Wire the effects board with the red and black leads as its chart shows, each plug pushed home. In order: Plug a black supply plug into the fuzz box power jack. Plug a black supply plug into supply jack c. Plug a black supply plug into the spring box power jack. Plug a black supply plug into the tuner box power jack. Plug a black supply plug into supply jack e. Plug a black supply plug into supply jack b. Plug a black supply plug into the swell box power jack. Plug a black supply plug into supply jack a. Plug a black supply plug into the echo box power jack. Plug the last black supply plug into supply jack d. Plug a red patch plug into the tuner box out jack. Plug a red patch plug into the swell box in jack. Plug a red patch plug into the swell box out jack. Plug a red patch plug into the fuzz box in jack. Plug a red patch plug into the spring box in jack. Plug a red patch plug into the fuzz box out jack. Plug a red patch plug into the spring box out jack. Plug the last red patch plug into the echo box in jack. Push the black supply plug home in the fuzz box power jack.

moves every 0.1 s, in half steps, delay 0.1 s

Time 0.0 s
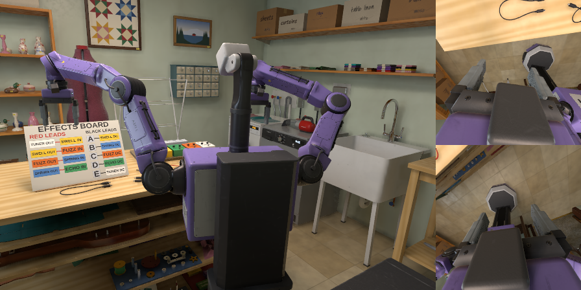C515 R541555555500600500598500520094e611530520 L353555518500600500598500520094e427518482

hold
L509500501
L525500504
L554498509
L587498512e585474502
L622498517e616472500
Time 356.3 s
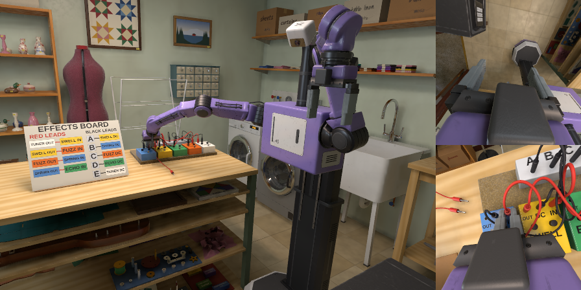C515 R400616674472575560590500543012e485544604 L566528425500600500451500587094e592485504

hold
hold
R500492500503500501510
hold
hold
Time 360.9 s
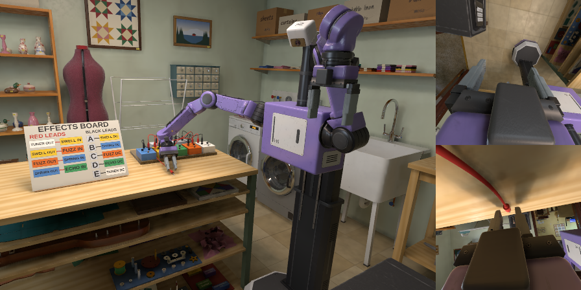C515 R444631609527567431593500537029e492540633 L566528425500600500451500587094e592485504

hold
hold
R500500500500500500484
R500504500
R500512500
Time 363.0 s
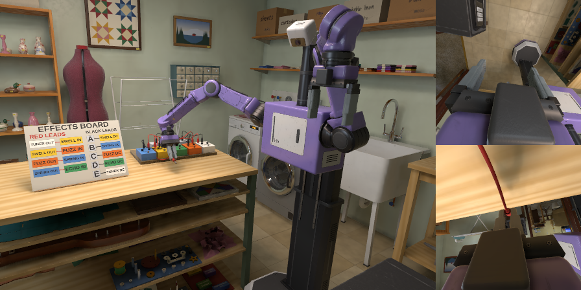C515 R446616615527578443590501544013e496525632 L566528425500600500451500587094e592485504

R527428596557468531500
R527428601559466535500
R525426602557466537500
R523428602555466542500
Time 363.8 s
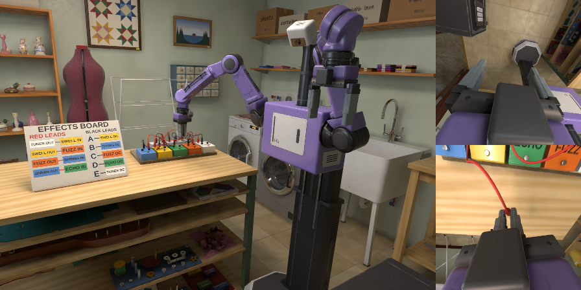C515 R453593649493600506571501570013e518492614 L567528425500600500451500587094e592485504

R514486633549530538500
R515496641550540534500
R515500641551546531500
R512506633547544526500
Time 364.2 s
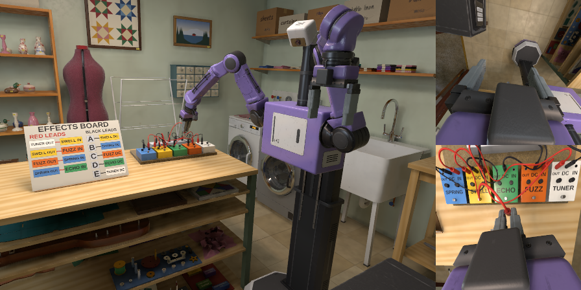C515 R455590671475590535582500557013e520490607 L567528425500600500451500587094e592485504

R510512619543538521500
R501526601532526514500
R493538585522518509500
R487546566
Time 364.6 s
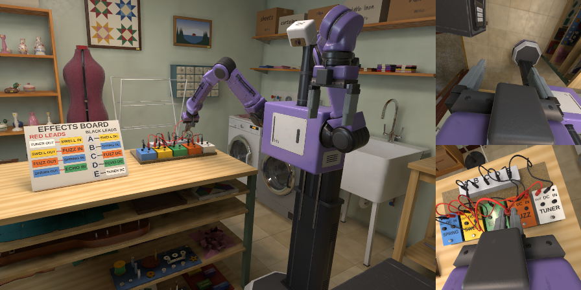C515 R456593691475577559592500539013e508499602 L566528425500600500451500587094e592485504

R485546550
R486538532
R489526518
R494514508
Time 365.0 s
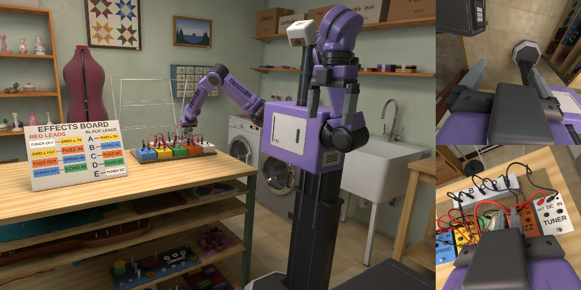C515 R453600699476574562593500536013e501507607 L566528425500600500451500587094e592485504

hold
hold
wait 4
R502504495
R503512490495500498500
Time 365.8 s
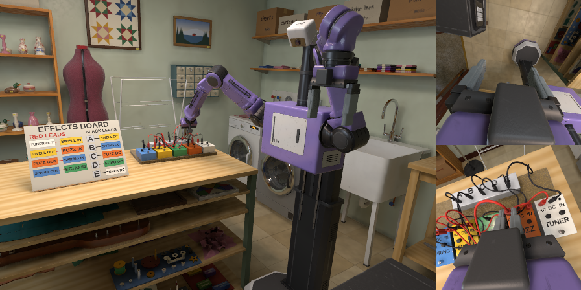C515 R453601700476574562593500536013e500508608 L566528425500600500451500587094e592485504

R503526490485500494500
R501536496471500489500
R499538503454500484500
R496534508442500480500
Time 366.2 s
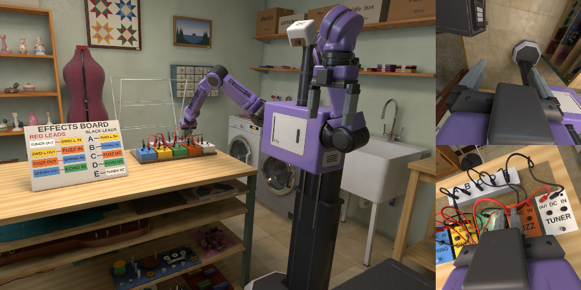C515 R453605698478579557593500536013e500508612 L566528425500600500451500587094e592485504

R496524514442500480500
R495514517449500482500
R493506522466500488500
R490502525
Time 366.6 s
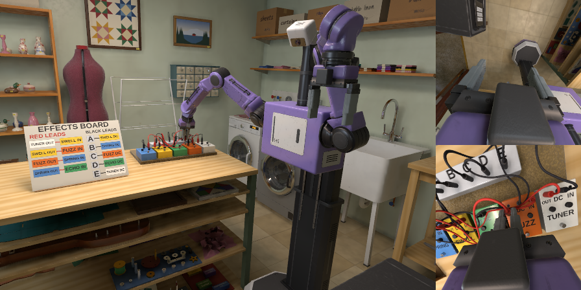C515 R453609700489595529593500536013e504511631 L567528425500600500451500587094e592485504

R490500527
R490500527
R493500523
R496502518
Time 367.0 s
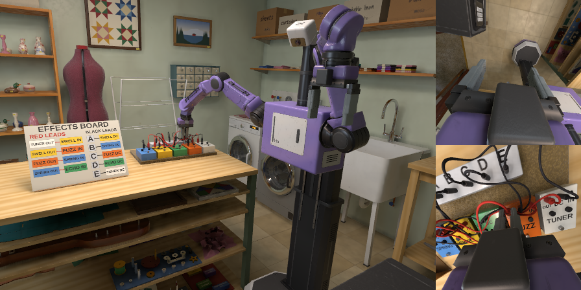C515 R451609704492597521593500536013e504516637 L567528425500600500451500587094e592485504

R498502511
hold
hold
hold
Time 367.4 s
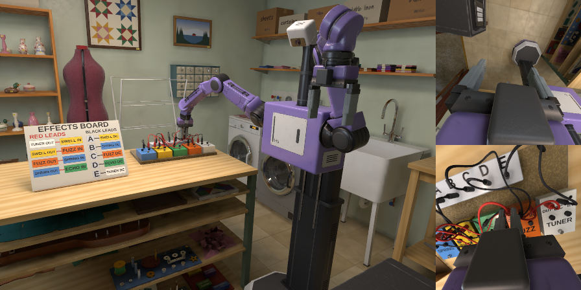C515 R450610707492597521593500536013e504518639 L567528425500600500451500587094e592485504

R494500502502500499500
R491500503504500501500
R487500505507500502500
R486500507
R487500506505500502500
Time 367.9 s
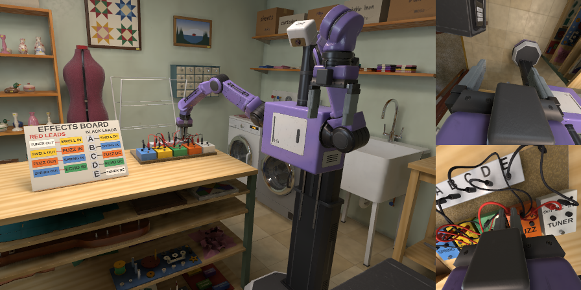C515 R449609707491597523593500536013e503518638 L567528425500600500451500587094e592485504

R491500505
R502500499503500501500
R513500495503500501500
R519500493
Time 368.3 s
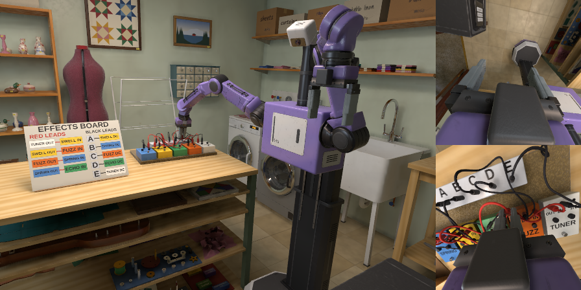C515 R447609707490596525593500536013e503519638 L566528425500600500451500587094e592485504

R517500494
R511500496
hold
hold
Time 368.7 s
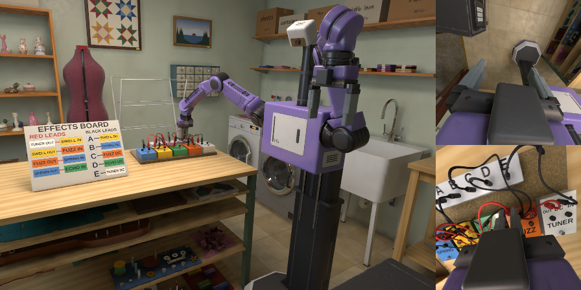C515 R450609706490596526593500536013e504516636 L567528425500600500451500587094e592485504

hold
hold
R501500497504500501500
R503500497510500503500
R502502495517500505500
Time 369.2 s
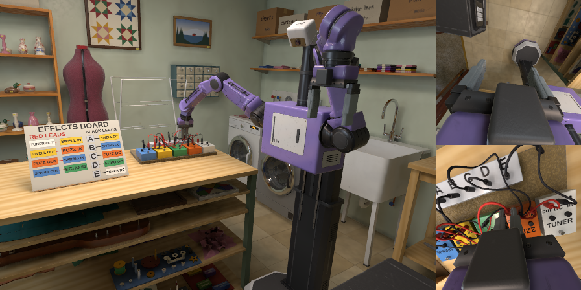C515 R450609706490596526593500536013e504516636 L566528425500600500451500587094e592485504

R502500493520500508500
R503502490522500509500
R503500490524500509500
R504502492524500509500
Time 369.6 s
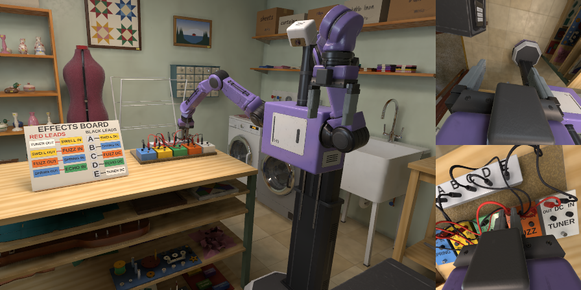C515 R451610705486592536593500536013e503513631 L566528425500600500451500587094e592485504

R504502492524500509500
R504504492524500509500
R504504492523500507500
R504504492523500507500
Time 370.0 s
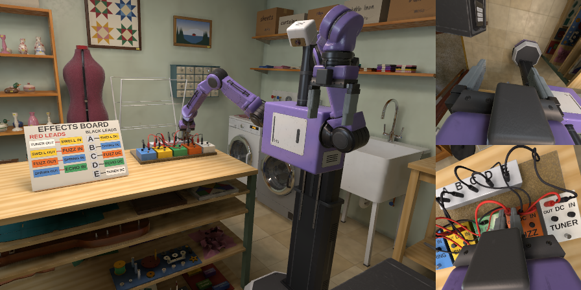C515 R451610704481585549593501536013e500512623 L566528425500600500451500587094e592485504

R504504492522500507500
R504506492520500508500
R502506495515500506500
R501504497510500503500
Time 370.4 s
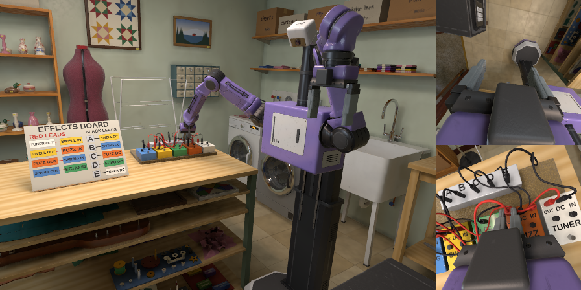C515 R452611702477577559593500536013e497514615 L566528425500600500451500587094e592485504

hold
hold
hold
R500508500
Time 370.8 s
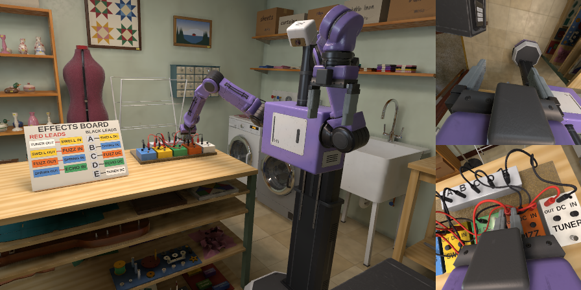C515 R452611702476574563593500536013e495515612 L566528425500600500451500587094e592485504

R500514500
R500520500
R498522501
R499522503
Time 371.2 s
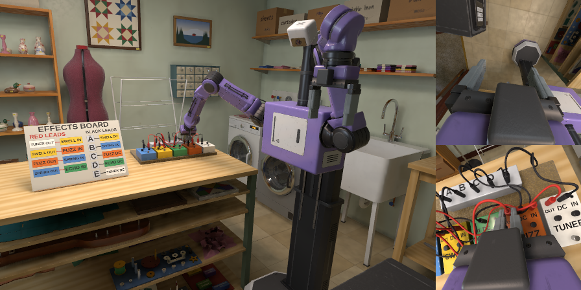C515 R452613702475573563593500536013e495516612 L567528425500600500451500587094e592485504

R499516503
hold
R499514503
hold
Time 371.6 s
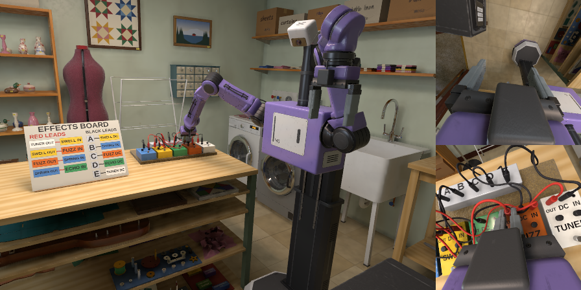C515 R452614702475573563593500536013e494517612 L567528424500600500451500587094e592485504

hold
R499514503497512499500
R499516503497522499500
R499520503497512499500
R499522503497492499500
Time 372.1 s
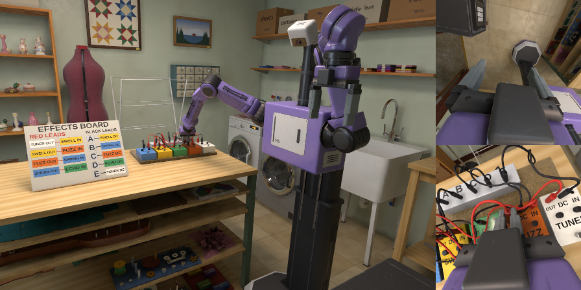C515 R452614702480573565596500529013e492520609 L567528424500600500451500587094e592485504

R499524504497476499500
R501526504495472498500
R499522504495488498500
R499518503497504497500
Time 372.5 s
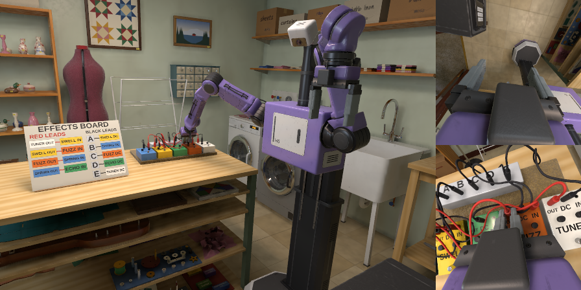C515 R452615702472573563592500540013e494517614 L567528424500600500451500587094e592485504

R499508503497512499500
R500500500497508499500
hold
hold
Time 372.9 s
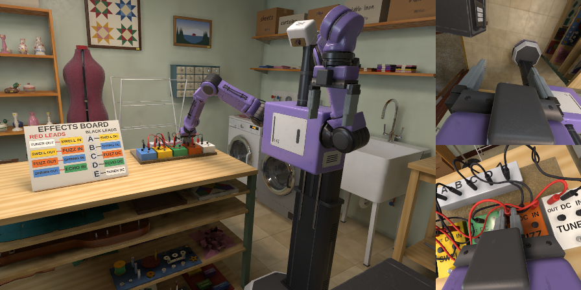C515 R452616702476574563593500536013e493518613 L566528425500600500451500587094e592485504

hold
hold
hold
hold
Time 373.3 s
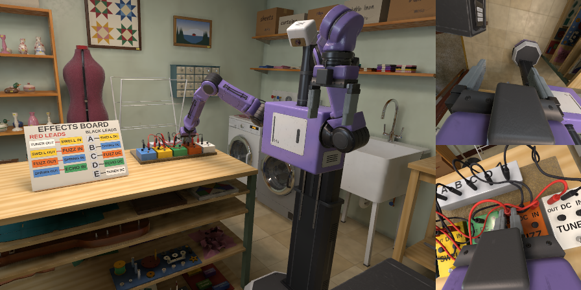C515 R452616702475574563593500536013e494518613 L566528425500600500451500587094e592485504

hold
R500498500500500500510
R500498500500500500505
hold
hold
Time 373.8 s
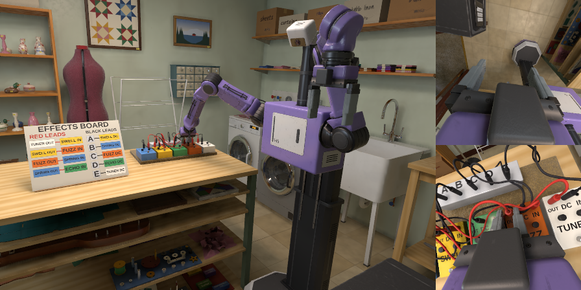C515 R451615702476574563593500536017e494518613 L566528425500600500451500587094e592485504

R502500499
R501504497
R502506495
R502510495
R502512495
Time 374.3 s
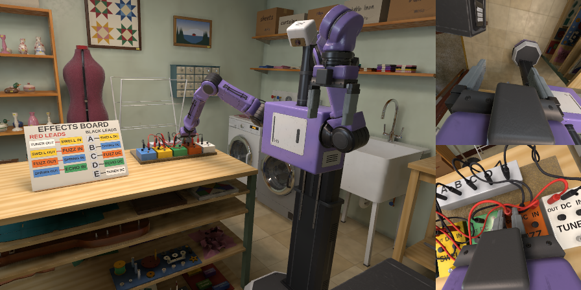C515 R452616702476574563593500536018e494518613 L566528425500600500451500587094e592485504

R500512500
R498508507
R494506515
R493506522
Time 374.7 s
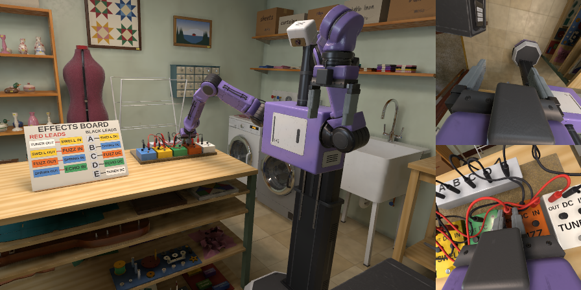C515 R452617701475574563593500536018e493519613 L567528425500600500451500587094e592485504

R491504524
R492504526
R492504526
R494502525
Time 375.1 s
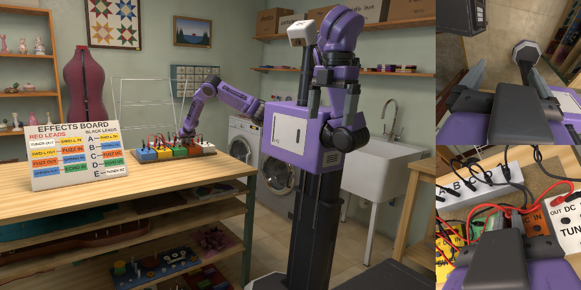C515 R450618704476574563593500536017e493520615 L567528425500600500451500587094e592485504

R493502523
R495504521
hold
R499502511
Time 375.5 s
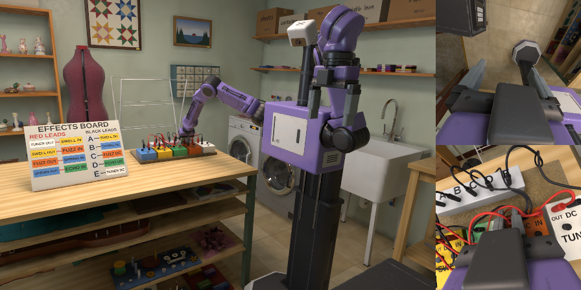C515 R449617707476574563593500536017e493521617 L567528424500600500451500587094e592485504

R501492504
R504484499
R506484492
R506488487
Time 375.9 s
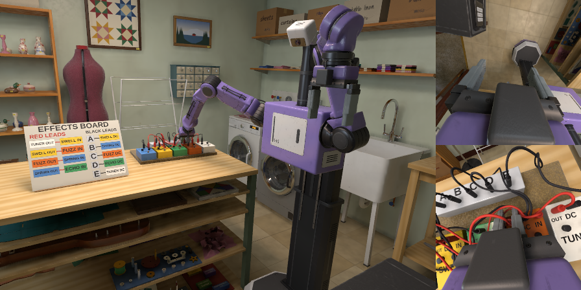C515 R449617707476574563593500536017e493521617 L566528425500600500451500587094e592485504

R507496489
hold
R501500497
hold
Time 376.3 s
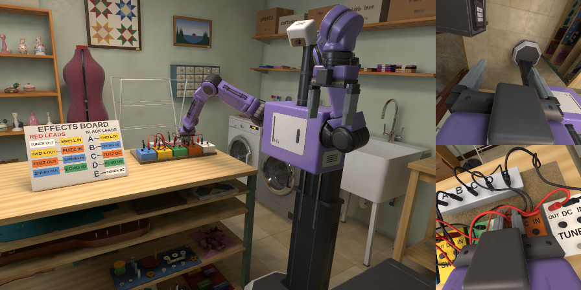C515 R450615705475574563593500536017e494519616 L566528425500600500451500587094e592485504

hold
hold
hold
hold
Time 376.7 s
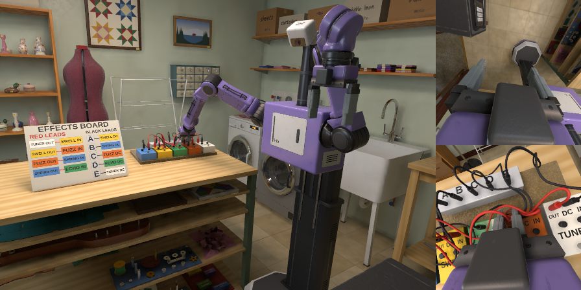C515 R450615705476574563593500536017e494519616 L566528425500600500451500587094e592485504

hold
R501500502500500500482
hold
hold
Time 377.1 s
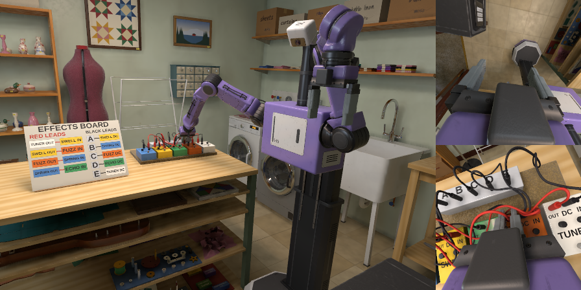C515 R450615705476574563593500536013e494519616 L566528425500600500451500587094e592485504

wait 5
R501500502
hold
hold
R499500503
R499500504500502500500
R501506502504510501500
R501512502507514502500
R498516505500498500500
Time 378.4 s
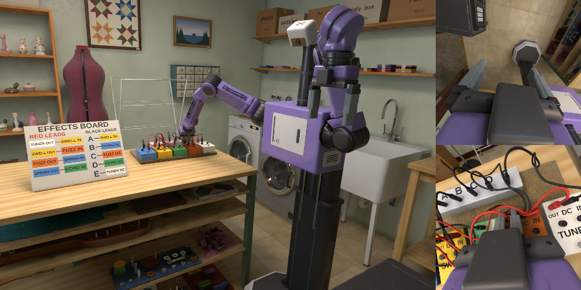C515 R450615705477574564594500534013e493520615 L567528425500600500451500587094e592485504

R494520508490478497500
R496522506493482498500
R499522504503498501500
R499522504504508501500
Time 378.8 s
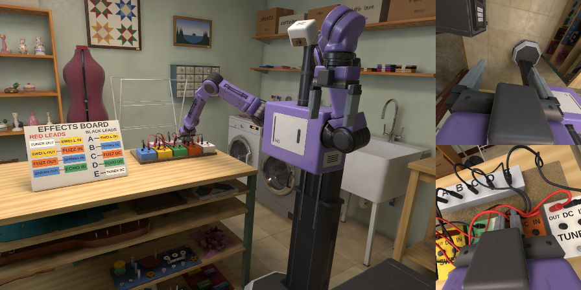C515 R450616705473574561592501540013e495518619 L567528424500600500451500587094e592485504

R499516504499508498500
R499506503
R499496504
R501494504
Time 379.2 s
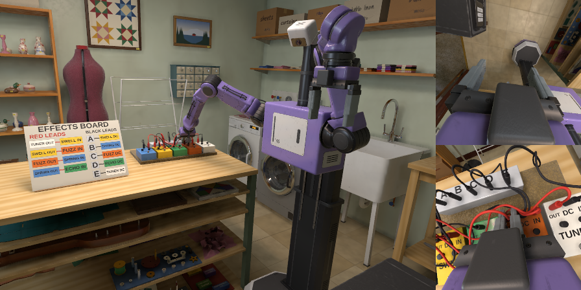C515 R450616705476573563593500536013e493520616 L567528424500600500451500587094e592485504

hold
hold
hold
hold
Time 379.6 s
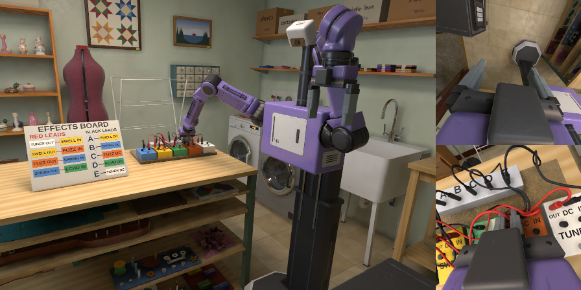C515 R450616705476575562593500536013e494519616 L566528425500600500451500587094e592485504

hold
R501492502502500499510
R500492500502500499508
hold
R502500499500500500500
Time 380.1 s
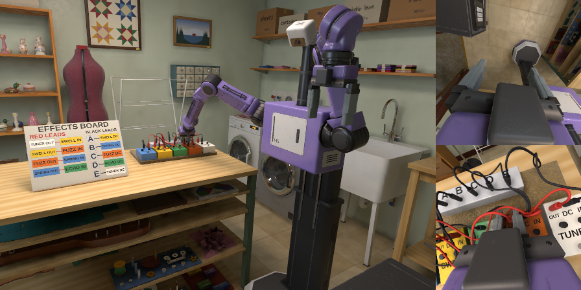C515 R450615706476574563593500536020e494519616 L566528425500600500451500587094e592485504

R504498499
R506490492
R510474480
R515452465496500499500
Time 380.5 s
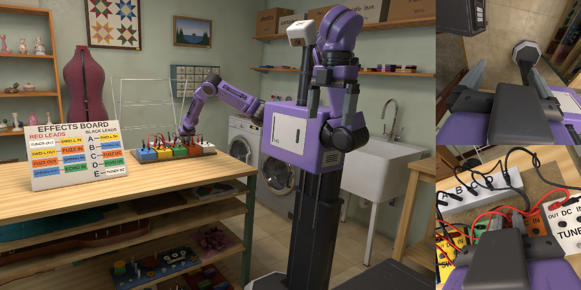C515 R450615705476574563593500536020e494518615 L566528425500600500451500587094e592485504

R520432453490502497500
R522416448481508494500
R522416459471518491500
R519426474463532490500
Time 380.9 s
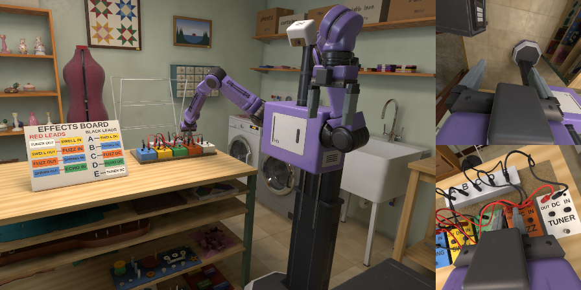C515 R454605698478577559594500535021e499509610 L566528425500600500451500587094e592485504

R513446494459546491503
R506464511458558494500
R499478522458564495500
R497482527460568499500
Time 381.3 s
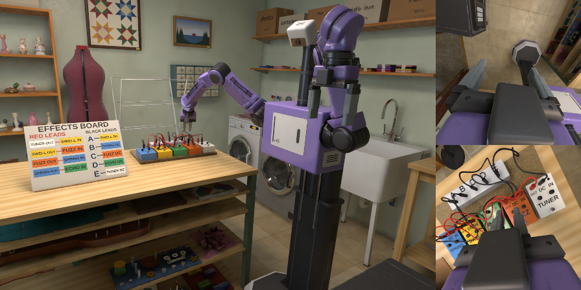C515 R456594696494590544599501512024e502506611 L567528425500600500451500587094e592485504

R495484529461570505500
R495482527461570509500
R493482528462570513503
R491482529464568517500
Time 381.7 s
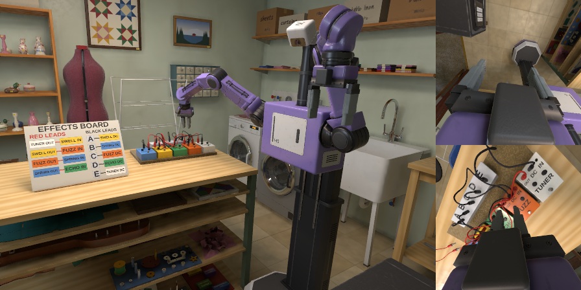C515 R455591700506598521596500471024e501512625 L566528425500600500451500587094e592485504

R488482527467568520500
R486482528470568523500
R485480529473570526500
R483480531474570530500
